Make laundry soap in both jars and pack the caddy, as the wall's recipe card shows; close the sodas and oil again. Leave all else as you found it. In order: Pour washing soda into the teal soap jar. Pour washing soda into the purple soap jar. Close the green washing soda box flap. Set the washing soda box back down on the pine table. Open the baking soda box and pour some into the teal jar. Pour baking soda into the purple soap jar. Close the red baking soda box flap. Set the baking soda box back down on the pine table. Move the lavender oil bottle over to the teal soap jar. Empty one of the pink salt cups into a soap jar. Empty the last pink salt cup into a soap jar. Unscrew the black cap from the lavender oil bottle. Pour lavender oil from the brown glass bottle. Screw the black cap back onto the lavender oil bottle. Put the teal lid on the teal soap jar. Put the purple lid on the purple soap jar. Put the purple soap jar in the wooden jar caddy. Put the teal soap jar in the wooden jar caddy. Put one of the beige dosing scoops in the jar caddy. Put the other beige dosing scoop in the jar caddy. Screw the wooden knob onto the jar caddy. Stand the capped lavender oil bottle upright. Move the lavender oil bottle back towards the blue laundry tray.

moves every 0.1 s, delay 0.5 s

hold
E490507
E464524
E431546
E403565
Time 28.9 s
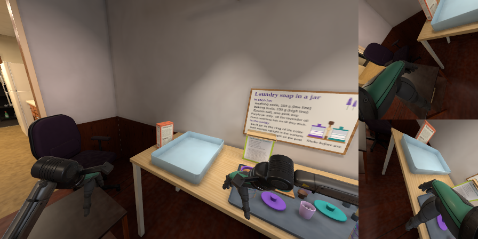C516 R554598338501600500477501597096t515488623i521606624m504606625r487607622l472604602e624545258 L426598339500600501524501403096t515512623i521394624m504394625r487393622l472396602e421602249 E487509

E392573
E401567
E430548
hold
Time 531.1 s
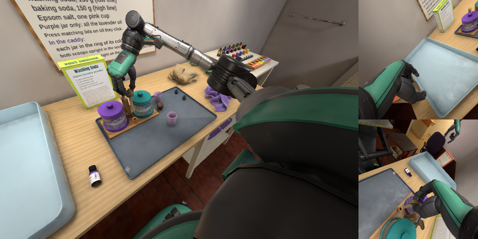C547 R458578350500600500445500417008t516534624i524558626m507556625r490543556l478542551e540544336 L369547230501600500545500411029t515483624i515422625m506456574r490460566l478461559e404546144 E458542

R498503500500500499500
R497507500501500498500
R497509500
R499509501500500499500
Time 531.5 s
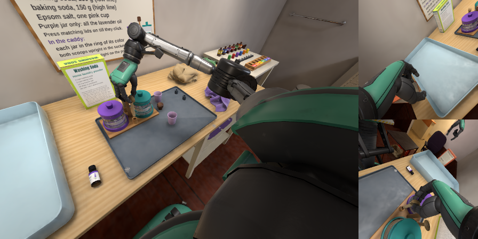C547 R458581350500600500445500417008t516534624i524558626m507556625r490543556l478542551e541545336 L369547230501600500545500411029t515483624i515422625m506456574r490460566l478461559e404546144 E458542

R500508500
R500506500
R500503500
hold
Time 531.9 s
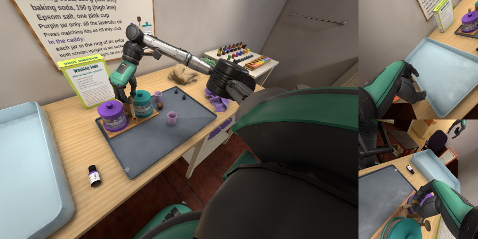C547 R457584350502600500445501417008t516534624i524558626m507556625r490543556l478542551e539546336 L369547230501600500545500411029t515483624i515422625m506456574r490460566l478461559e404546144 E458542

Rt503516495i498490496
hold
hold
R500502500
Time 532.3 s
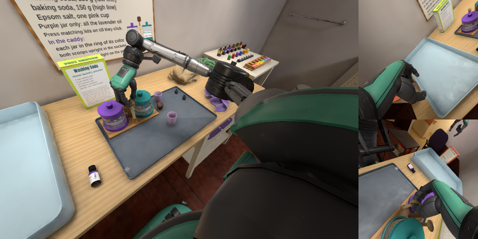C548 R457587351502600500445501417008t516534624i524558626m507556625r490543556l478542551e539547335 L369547230501600500545500411029t515483624i515422625m506456574r490460566l478461559e404546144 E458542

R500505500
R500509499
R501511499
R501510500
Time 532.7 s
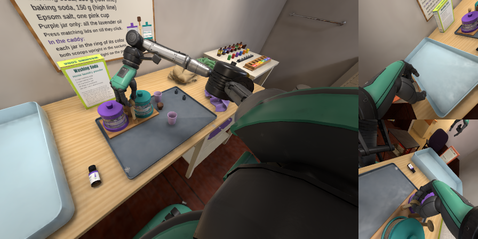C547 R457587351502600500445501417008t516534624i524557625m507556625r490543556l478542551e539547335 L369547230501600500545500411029t515483624i515422625m506456574r490460566l478461559e404546144 E458542

R500507500
hold
hold
hold
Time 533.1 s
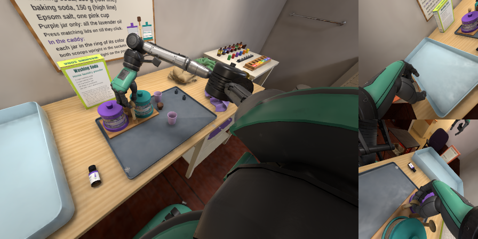C547 R457590350502600500445501417008t516534624i524557625m507556625r490543556l478542551e539548335 L369547230501600500545500411029t515483624i515422625m506456574r490460566l478461559e404546144 E458542

hold
hold
hold
hold
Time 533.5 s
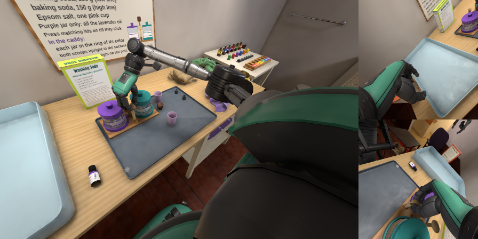C547 R457592350502600500445501417008t516534624i524557625m507556625r490543556l478542551e539549335 L369547230501600500545500411029t515483624i515422625m506456574r490460566l478461559e404546144 E458542

hold
hold
hold
hold
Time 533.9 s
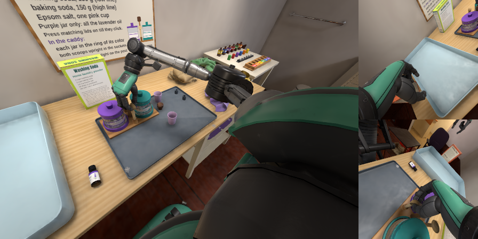C547 R457592350502600500445501417008t516534624i524557625m507556625r490543556l478542551e539549335 L369547230501600500545500411029t515483624i515422625m506456574r490460566l478461559e404546144 E458542

hold
hold
hold
hold
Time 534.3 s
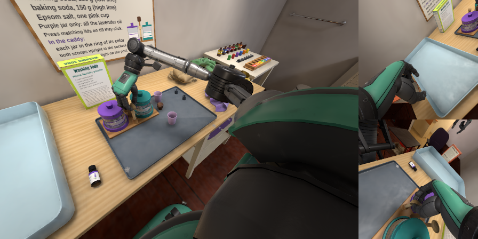C547 R457592350502600500445501417008t516534624i524557625m507556625r490543556l478542551e539549335 L369547230501600500545500411029t515483624i515422625m506456574r490460566l478461559e404546144 E458542

hold
hold
hold
hold
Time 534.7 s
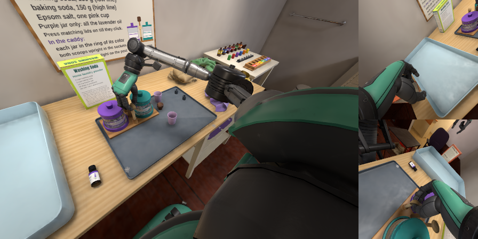C547 R457592350502600500445501417008t516534624i524557625m507556625r490543556l478542551e539549335 L369547230501600500545500411029t515483624i515422625m506456574r490460566l478461559e404546144 E458542

hold
hold
hold
hold
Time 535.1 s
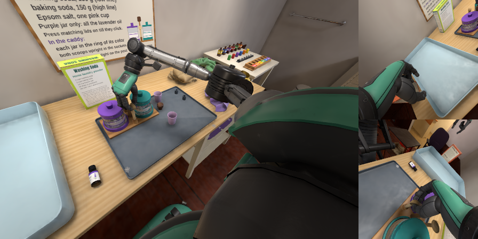C547 R457592350502600500445501417008t516534624i524557625m507556625r490543556l478542551e539549335 L369547230501600500545500411029t515483624i515422625m506456574r490460566l478461559e404546144 E458542

hold
hold
Rt502509497i499495498m499496498
Rt500501500i500499500m500499500
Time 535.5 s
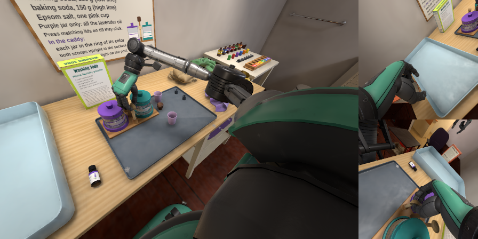C547 R457592350502600500445501417008t516534624i524557625m507556625r490543556l478542551e539549335 L369547230501600500545500411029t515483624i515422625m506456574r490460566l478461559e404546144 E458542

Rt500499500i500501500m500501500
Rt500499500i500501500m500502500
Rt500498500i500502500m500502500
Rt500498500i500503500m500503500
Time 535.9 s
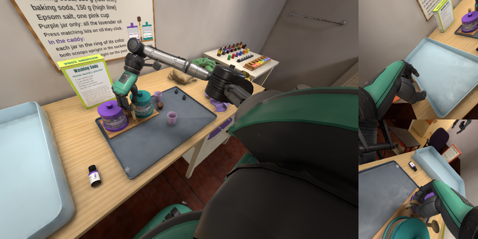C547 R457592350502600500445501417008t516534624i524557625m506556625r490543556l478542551e539549335 L369547230501600500545500411029t515483624i515422625m506456574r490460566l478461559e404546144 E458542

Rt500495500i500506500m500507500r500499502l500499502
Rt500497500i499505500r500498506l500499503
Rt500499500r500499504l501497504
Rl501499505
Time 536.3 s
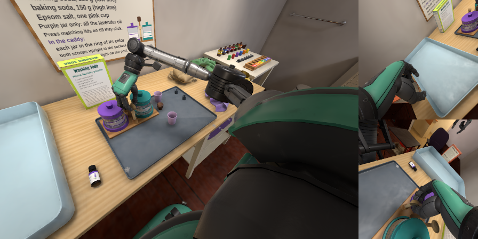C547 R457592350502600500445501417012t516531624i525559626m506558625r490543556l478542551e539549335 L369547230501600500545500411029t515483624i515422625m506456574r490460566l478461559e404546144 E458542

Rr500498504l500500503
Rl500500503
Rt499500500
Rr500500502
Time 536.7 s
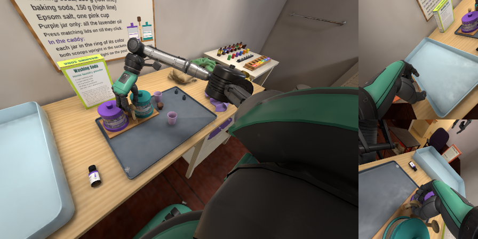C547 R457592350502600500445501417022t516528625i524565626m506565625r490541560l478540554e539549335 L369547230501600500545500411029t515483624i515422625m506456574r490460566l478461559e404546144 E458542

Rl501500501
Rr500501501
R500498500t500496500i500504500m500504500r500501501l500500501
R500492500t500491500i500510500m500510500
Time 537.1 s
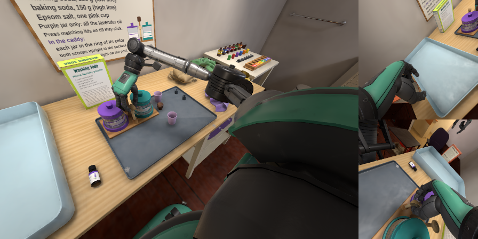C547 R457592350502600500445501417022t515528625i524565626m506565625r490539564l478539558e539549335 L369547230501600500545500411029t515483624i515422625m506456574r490460566l478461559e404546144 E458542

R500483501t500487500i500513500m500514500
R501471501500501500500m500510500
R503465503500505500500e505485503
R508466508500513500500
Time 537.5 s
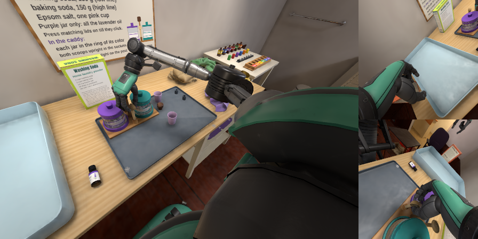C547 R457592350502600500445501417024t515527625i524566626m506566625r490540566l479539559e539549335 L369547230501600500545500411029t515483624i515422625m506456574r490460566l478461559e404546144 E458542

R514473515500522500500
R519485521500531500500
R523495525501537500500
R525499526501540501500
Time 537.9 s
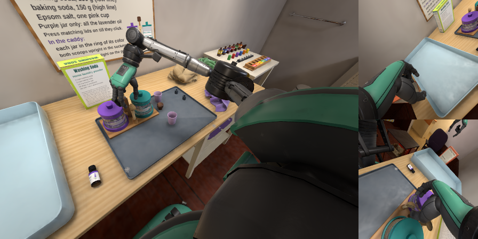C547 R457581351502600500442501418049t515515625i524579626m506579625r490540566l478539560e540545336 L369547230501600500545500411029t515483624i515422625m506456574r490460566l478461559e404546144 E458542

R525499526501541501500e544492490
R524500526500541500500e538490489
R524500526500540501500
R524502526500540501500
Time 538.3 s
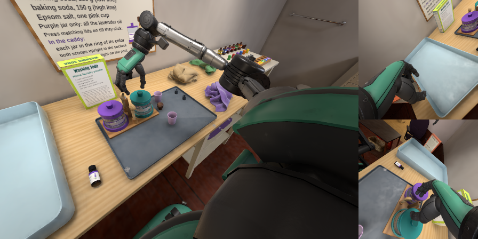C548 R465574360502600500413502450049t515514625i524579626m506579625r490540566l478539560e554542335 L369547230501600500545500411029t515483624i515422625m506456574r490460566l478461559e404546144 E458542

R522507524501536500500
R517520518501528500500
R511533512500520500500
R506546507500511500500
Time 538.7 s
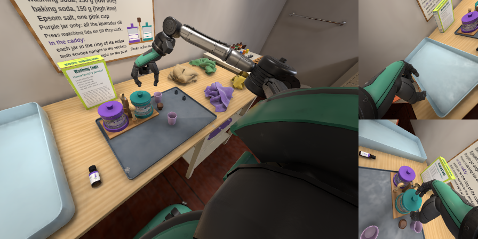C547 R476574371501600500400501509049t515514625i524579626m506579625r490540566l478539560e571539331 L369548230501600500545500411029t515483624i515422625m506456574r490460566l478461559e404547144 E458542

R502548503500505500500
R501537501
R501522500500501500500
R501509500
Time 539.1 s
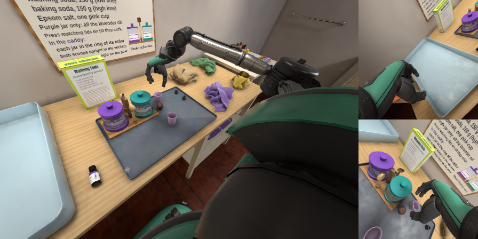C547 R483582379500600500414500551049t515514625i524579626m506579625r490540566l478539560e578539328 L369548230501600500545500411029t515483624i515422625m506456574r490460566l478461559e404547144 E458542

R500502500
hold
hold
R500506500
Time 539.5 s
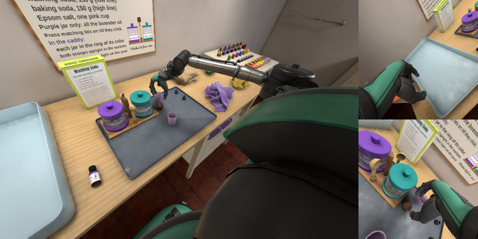C547 R484598380500600499416501555049t515514625i524579626m506579625r490540566l478539560e578542327 L369548230501600500545500411029t515483624i515422625m506456574r490460566l478461559e404547144 E458542

R501513501501500500500
R501521501
R501526501
R500524500
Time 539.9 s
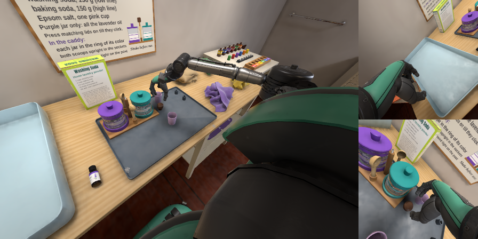C547 R484599380500600500417500555049t515514625i524579626m506579625r490540566l478539560e578542327 L369548230501600500545500411029t515483624i515422625m506456574r490460566l478461559e404547144 E458542

R500519500
R500512500e498500501
R500507500
hold
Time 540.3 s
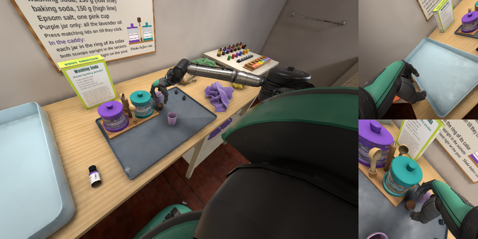C547 R484607381500600500417500555049t515514625i524579626m506579625r490540566l478539560e577544327 L369548230501600500545500411029t515483624i515422625m506456574r490460566l478461559e404547144 E458542

hold
hold
Rt500505500i500497500m500497500
Rt500507500i500495500m500495500
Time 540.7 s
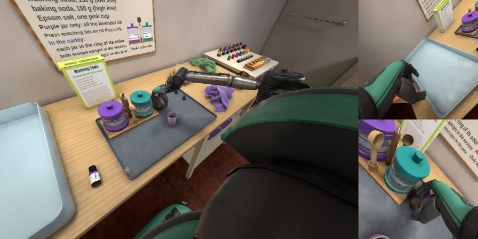C547 R484613381500600500416500555049t515514625i524579626m506579625r490540566l478539560e576545328 L369548230501600500545500411029t515483624i515422625m506456574r490460566l478461559e404547144 E458542

Ri500494500m500495500
Rt500505500i500494500m500495500
Rt500504500i500494500m500495500
Rt500504500i500494500m500495500
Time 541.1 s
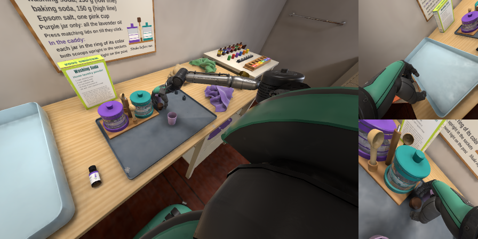C547 R484614381500600500416500555048t515515625i524578626m506579625r490540566l478539560e576545328 L369548230501600500545500411029t515483624i515422625m506456574r490460566l478461559e404547144 E458542

Rt500505500i500494500m500495500
Rt500500499i500499500m500495500
Rt500502499i500497499m500499499
Rt501511498i499494499m500497499r500500499l501500499
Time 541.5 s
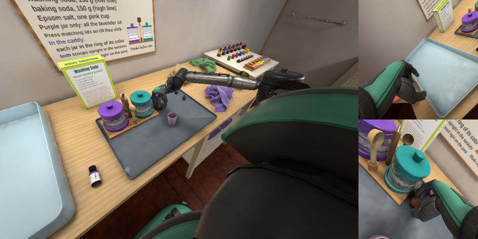C547 R484614381500600500416500555034t515522625i524571626m506572625r490540566l478539560e576545328 L369548230501600500545500411029t515483624i515422625m506456574r490460566l478461559e404547144 E458542

Rt502519496i499491498m500495498r500500497l501500497
Rt502517496
Ri499491497m500493497r500500497l501500497
Ri499490497r500500497l501500497
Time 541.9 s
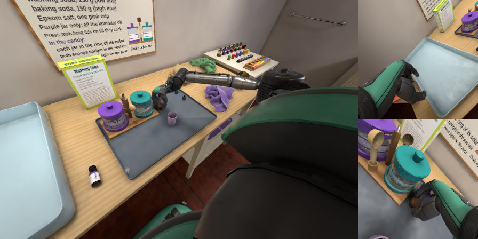C547 R484614381500600500416500555031t514522624i524568626m506568626r490540566l478539560e576545328 L369548230501600500545500411029t515483624i515422625m506456574r490460566l478461559e404547144 E458542

Rt502516496r500500497
Rr500500497l500500498
Rr500500497l500500498
Rt502517496i498491498l500501498
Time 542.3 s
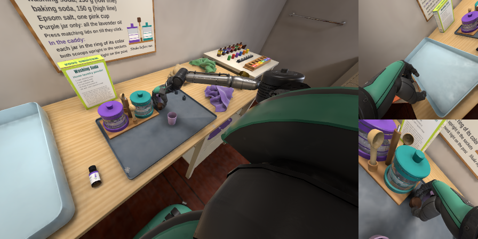C547 R484614381500600500416500555028t515525624i524568626m506568625r490540563l479539557e576545328 L369548230501600500545500411029t515483624i515422625m506456574r490460566l478461559e404547144 E458542

Rr500501498
hold
R500499500r499501499l500501499
R500494500
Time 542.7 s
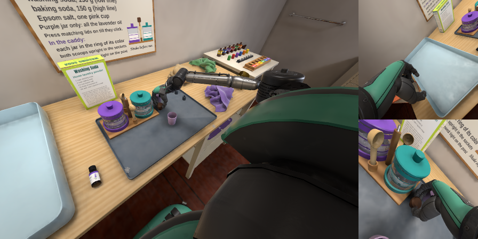C547 R484614381500600500416500555028t515524624i525567626m507568625r491540559l479539554e576545328 L369548230501600500545500411029t515483624i515422625m506456574r490460566l478461559e404547144 E458542

R500486500
R500473499m499493498r500501499l500501499
R500462499
R499453499500499500500
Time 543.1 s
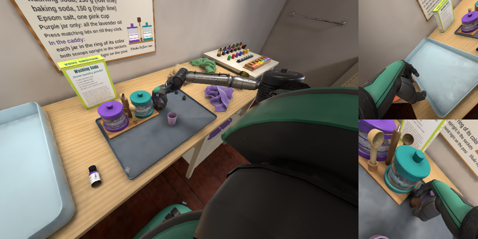C547 R484614381500600500416500555028t515524624i524567626m507568625r490541557l479540552e576545328 L369548230501600500545500411029t515483624i515422625m506456574r490460566l478461559e404547144 E458542

R499447499500498500500i498490497r500502499
R499443499500497500500
R498443499500496500500t502520495i498488497m500492498
R495449497499492500500t503521495
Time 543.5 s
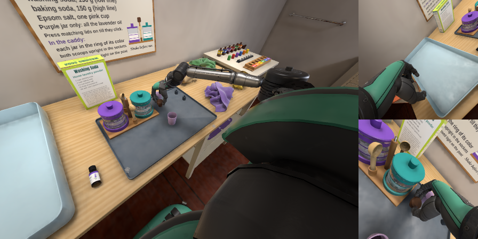C547 R484603381500600501417500555028t515525624i524568626m506568625r490542556l478542551e578543327 L369548230501600500545500411029t515483624i515422625m506456574r490460566l478461559e404547144 E458542

R490459494499485500500t503521494m500492497
R483476490500475500500e482497509
R478489487500467500500t502521494
R475497485500462500500
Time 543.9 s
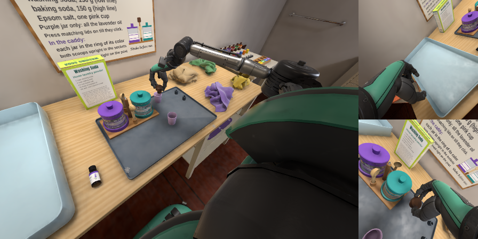C547 R484579380500600501414499552028t515524624i524567626m506567625r490543556l478542551e578538327 L369548230501600500545500411029t515483624i515422625m506456574r490460566l478461559e404547144 E458542

R474499485500460500500
R474500484500460500500
R474499484500460500500
R474500484500459500500
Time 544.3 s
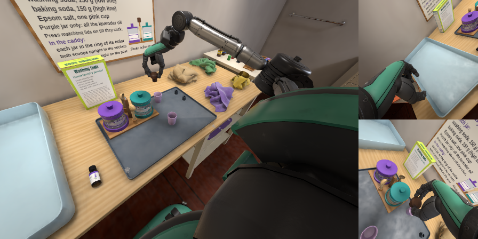C547 R477567376500600500402500519027t515525624i524568626m506568625r490543556l478542551e570537331 L369548230501600500545500411029t515483624i515422625m506456574r490460566l478461559e404547144 E458542

R474500484500459500500e444493503
R474500484500460500500e442489498
R475502485500462500500e440489492
R479510487500466500500
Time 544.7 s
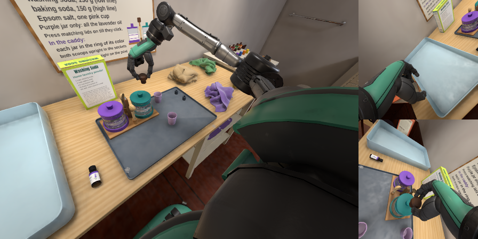C547 R466567369500600500408500460027t515525624i524568626m506568625r490543556l478542551e552540336 L369548230501600500545500411029t515483624i515422625m506456574r490460566l478461559e404547144 E458542

R484517490500473500500
R490519494500484500500
R495517497501492500500t501520494i498487496
R499510499
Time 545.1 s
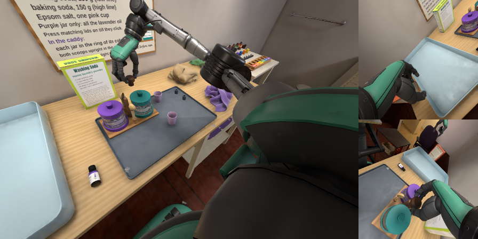C548 R454567363500600499447499415027t515525624i524568626m506568625r490543556l478542551e527536335 L369547230501600500545500411029t515483624i515422625m506456574r490460566l478461559e404546144 E458542

hold
hold
hold
hold
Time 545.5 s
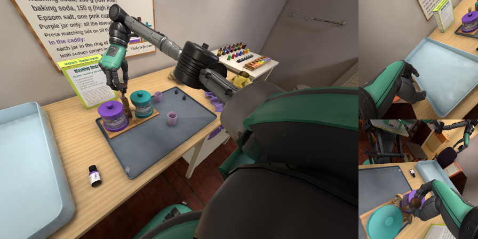C547 R449575360500600500473500404027t515525624i524568626m506568625r490543556l478542551e513536331 L369547230501600500545500411029t515483624i515422625m506456574r490460566l478461559e404546144 E458542

Re501494501
hold
Re502490502
Re502488502
